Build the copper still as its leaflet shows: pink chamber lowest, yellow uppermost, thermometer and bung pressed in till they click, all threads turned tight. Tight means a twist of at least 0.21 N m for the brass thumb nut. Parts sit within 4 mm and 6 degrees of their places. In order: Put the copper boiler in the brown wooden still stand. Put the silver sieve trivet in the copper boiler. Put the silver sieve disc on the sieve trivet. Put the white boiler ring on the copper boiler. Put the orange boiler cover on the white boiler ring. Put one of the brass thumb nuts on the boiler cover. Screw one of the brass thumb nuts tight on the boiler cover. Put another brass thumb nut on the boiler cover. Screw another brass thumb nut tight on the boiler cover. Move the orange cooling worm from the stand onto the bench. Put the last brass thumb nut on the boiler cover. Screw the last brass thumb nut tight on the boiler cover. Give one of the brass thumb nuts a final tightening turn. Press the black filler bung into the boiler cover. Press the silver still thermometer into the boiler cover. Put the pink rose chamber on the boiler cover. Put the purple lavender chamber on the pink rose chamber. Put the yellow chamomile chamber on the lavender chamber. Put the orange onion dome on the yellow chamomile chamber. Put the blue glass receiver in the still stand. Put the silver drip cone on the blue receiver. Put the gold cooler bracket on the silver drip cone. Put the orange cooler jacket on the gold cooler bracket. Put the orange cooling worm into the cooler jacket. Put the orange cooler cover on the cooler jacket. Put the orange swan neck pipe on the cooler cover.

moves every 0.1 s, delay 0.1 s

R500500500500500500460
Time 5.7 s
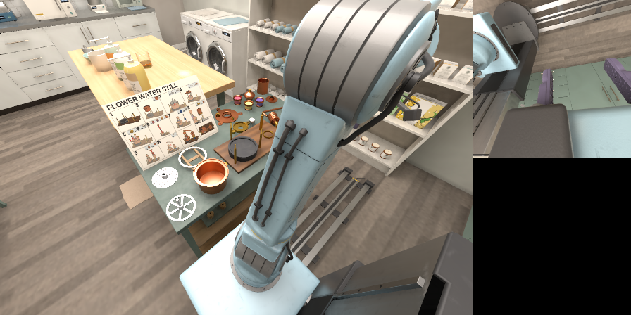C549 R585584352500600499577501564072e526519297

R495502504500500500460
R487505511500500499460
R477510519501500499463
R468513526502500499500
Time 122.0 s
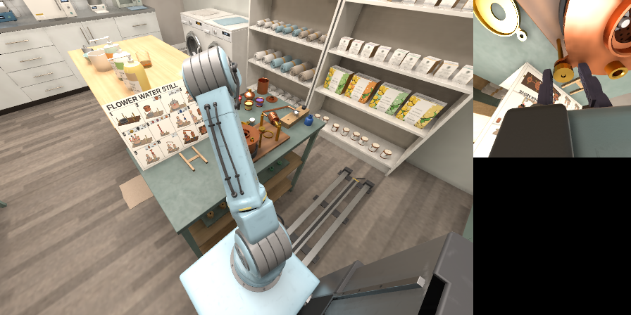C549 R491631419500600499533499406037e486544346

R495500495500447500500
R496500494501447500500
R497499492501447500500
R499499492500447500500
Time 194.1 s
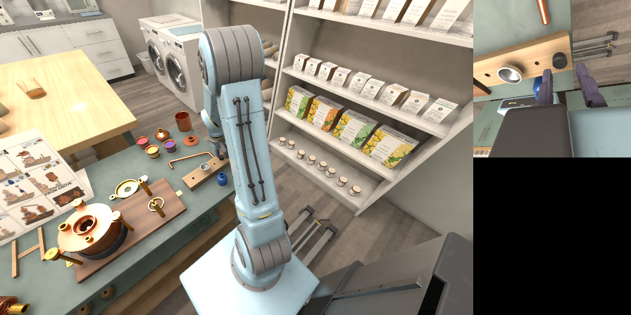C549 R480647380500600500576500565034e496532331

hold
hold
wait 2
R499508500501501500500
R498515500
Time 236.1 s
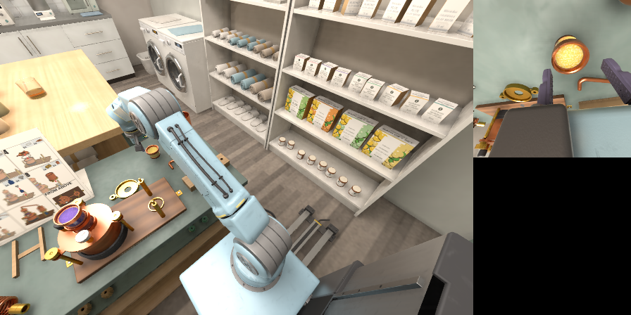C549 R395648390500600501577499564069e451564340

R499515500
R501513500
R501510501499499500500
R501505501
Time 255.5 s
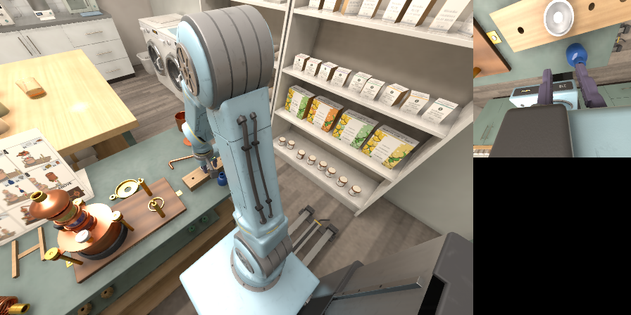C549 R473640354499600501576500565033e495523309

R524512502
R514506502
hold
R501501500
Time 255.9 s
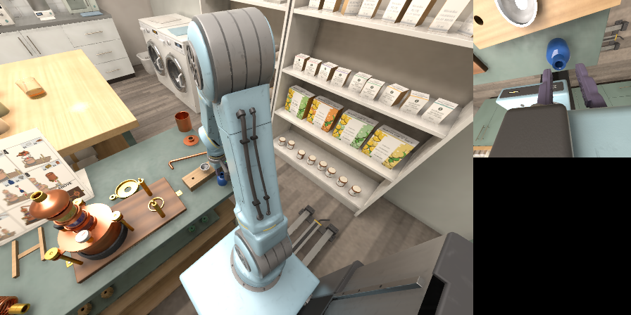C549 R482645355500600500576500565033e497524314

hold
hold
hold
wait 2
R498507500
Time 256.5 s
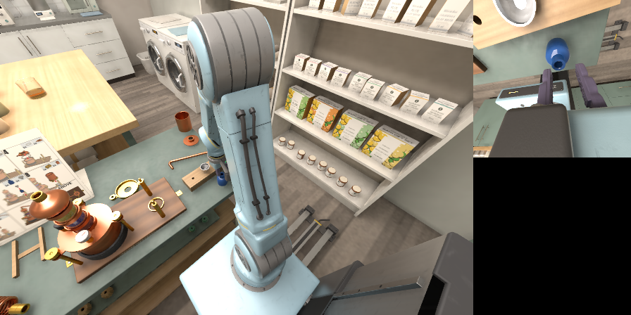C549 R482645355500600500576500565033e497524314

R497514499
R499515500
R502512501
R502507501
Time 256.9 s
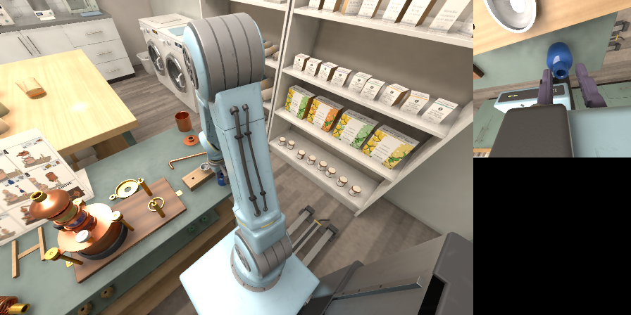C549 R482650354500600500576500565033e494526318

hold
R500500500
R500500500500500501467
hold
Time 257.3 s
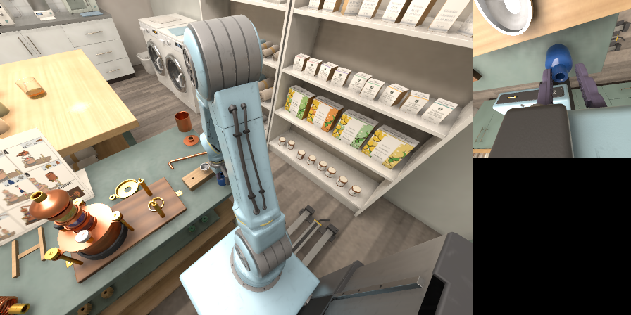C549 R482651355500600500576500565033e494527320

R500500500
hold
hold
hold
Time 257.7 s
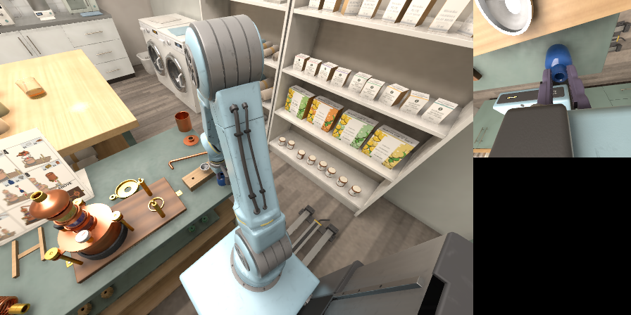C549 R482651355500600500576500565021e494527320

hold
hold
R499492500500499500500
R497483499500498500500
R487475496500495500500
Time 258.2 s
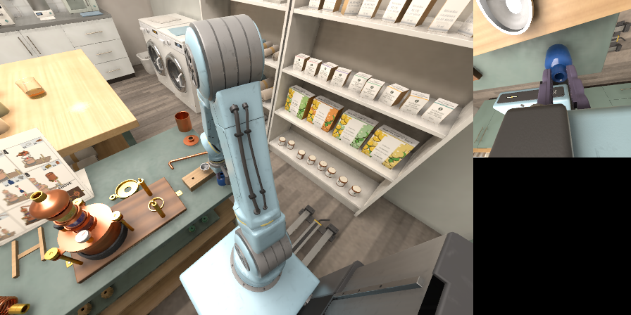C549 R482650355500600500576500565021e495526319

R475471494499492499500
R464477490499490499500
R456487485500489500500
R453495482500489500500
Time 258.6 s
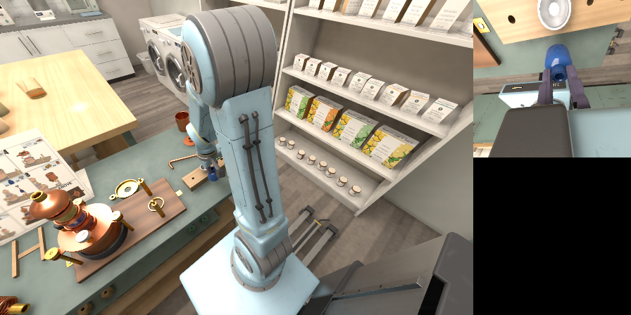C549 R472639352501600499568500573021e496523309

R452499480500489500500
R453503478500489501500
R454505476500490501500
R456505475500490500500
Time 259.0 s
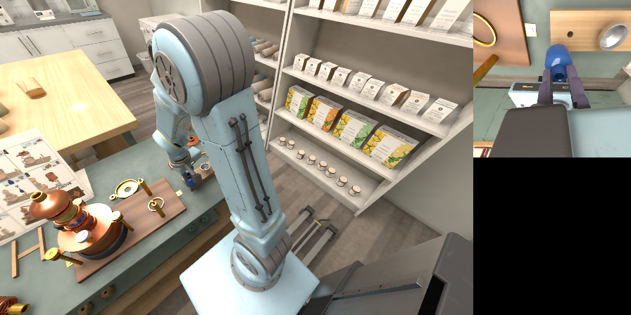C549 R451639343501600500555500584021e488524307

R458505473500489500500
R461505472500490500500
R466505474500491500500
R474503480499493500500
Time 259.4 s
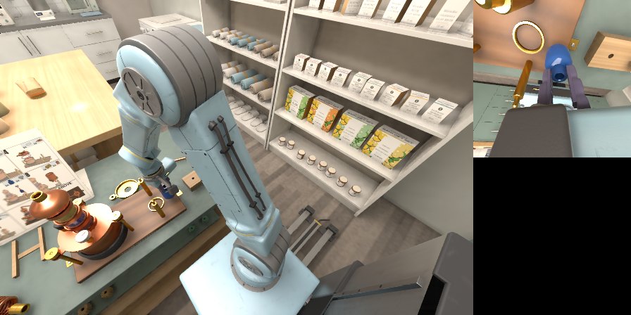C549 R433641332501600500541499591021e478527306

R484502487499496501500
R493501494500498501500
R498500498
hold
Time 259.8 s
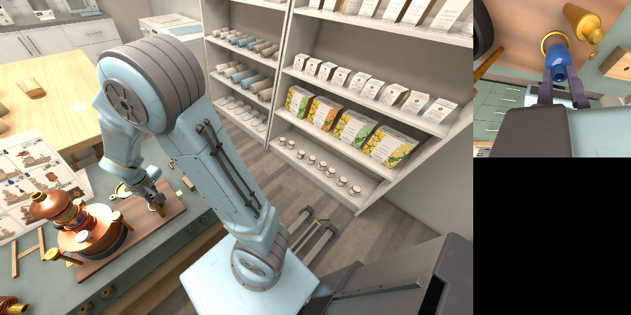C549 R425642325501600500534500594021e474529305

hold
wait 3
R497504501500500499500
R494508501
R494510501
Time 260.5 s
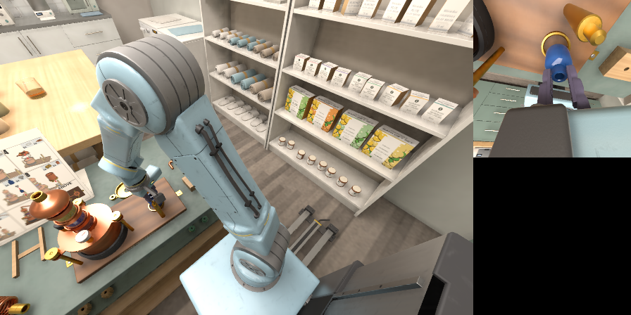C549 R424643326501600500534500594021e472529305

R498508500
R500508500
R500507500
R500504500
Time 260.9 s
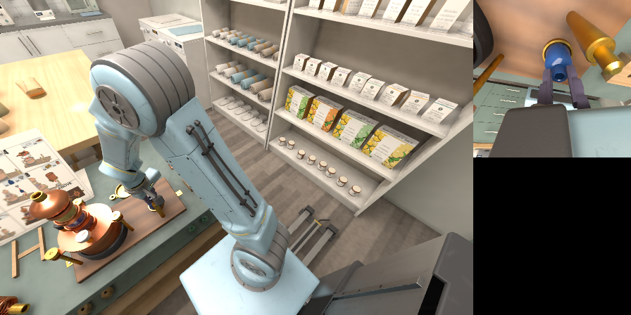C549 R423647326501600500534500594021e469531306

R500501500
hold
hold
hold
R500501500500500500512
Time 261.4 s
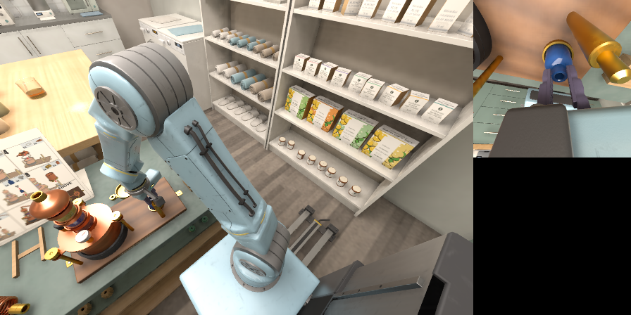C549 R423647326501600500534500594021e468532307

hold
hold
hold
R500497500
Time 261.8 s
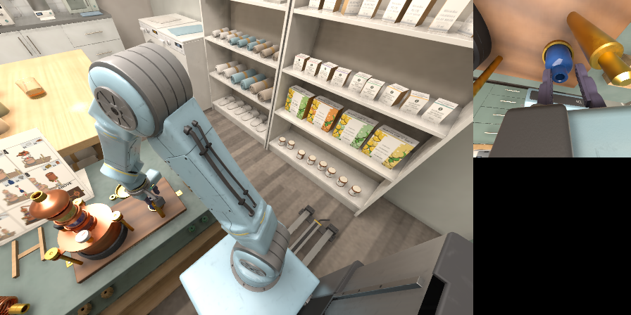C549 R423648326501600500534500594033e468532307

R499491499
R501488499500501500518
R504488502500502499500
R511491511500504500500
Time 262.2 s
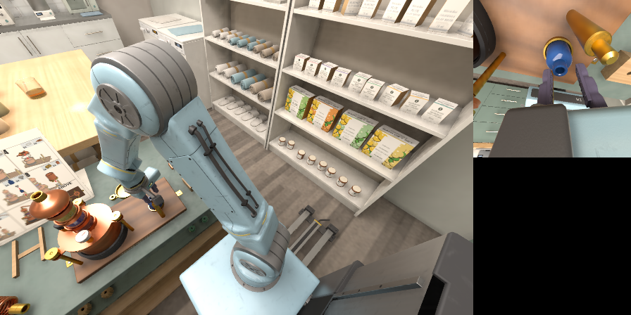C549 R423644325501600500535500594037e470530306

R520494521500508500500
R529498528500511500500
R533501532500512500500
R535503534500513500500
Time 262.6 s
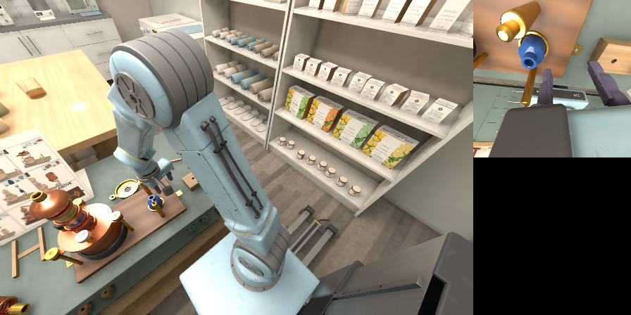C549 R433642335501600500547500588051e476528307

R535504534500513500500
R535504533501513500500
R534504533501513500500
R533504532500512500500
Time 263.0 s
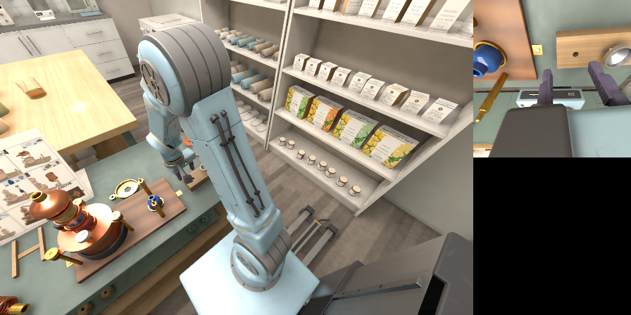C549 R448644350501600500564499577051e482528313

R531504530500511500500
R525503525500510500500
R517502517500507500500
R510501509
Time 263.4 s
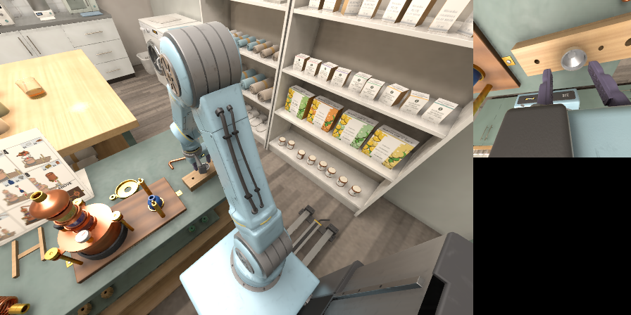C549 R460645362501600499575500566051e486529319

R504500503501501500500
hold
hold
hold
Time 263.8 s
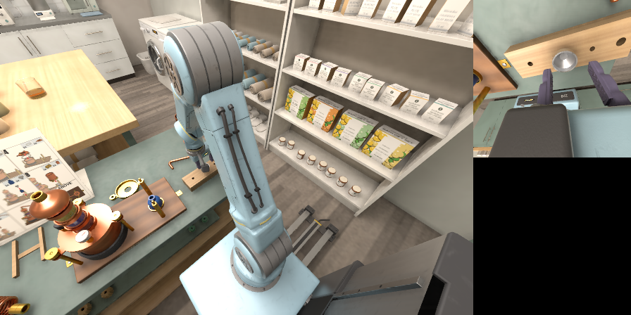C549 R462645363500600500576499565051e487529320

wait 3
R498508500
R497516501499500501500
R499517501
R502513501
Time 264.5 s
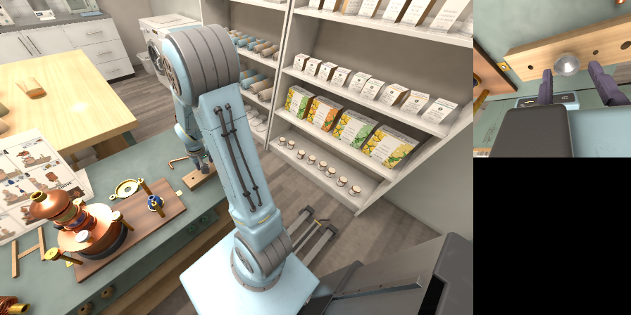C549 R461649363500600500576500565051e485530323

R502507500
R501502501
R500500500
R500500500500500500460
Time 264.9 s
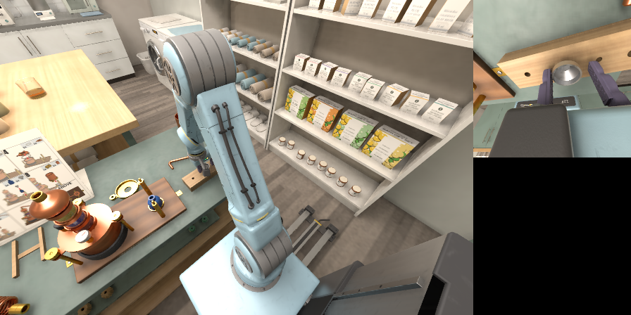C549 R462652364500600499576501565051e484532326

R500500500500500500460
R500500500500500500460
R500500500500500500460
hold
